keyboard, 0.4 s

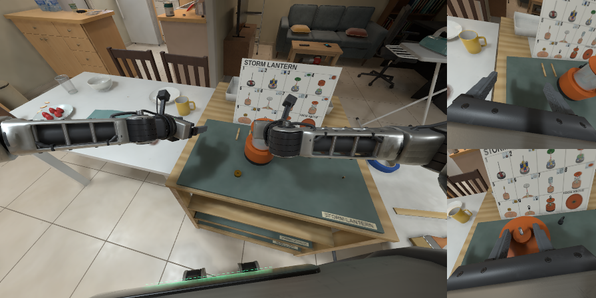R 152 349 392, 10 52 85, 99 0 -11, 47. L -115 363 411, 37 57 73, 89 0 -45, 97. Base. Head -6 51. Camera 1333, 0 78 63, 100 0 0

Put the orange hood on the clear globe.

R> a1 r4 s8 z5
